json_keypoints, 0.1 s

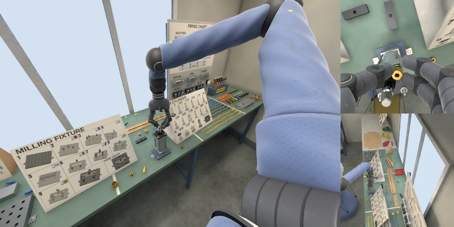R 615 -240 200, -1 0 -100, -23 -97 1, 9, tips 0 -16 175, 15 15 177, -15 15 178. Base. Camera 134 -48 633, 73 -39 -57, -47 -88 0
{"arm": {"points": [616.2, -239.2, 319.9, 618.7, -225.7, 199.8, 612.2, -253.8, 200.0], "thumb": [0.0, -16.3, 175.4], "index": [15.2, 14.9, 177.2], "middle": [-15.2, 15.3, 177.7]}, "base": [0.0, 0.0, 0.000]}

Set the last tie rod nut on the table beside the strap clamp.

{"arm": {"points": [617.1, -239.1, 335.4, 618.3, -229.8, 215.4, 614.3, -249.4, 215.5], "thumb": [0.0, -9.6, 173.1], "index": [15.2, 10.3, 175.8], "middle": [-15.2, 8.6, 175.9]}}
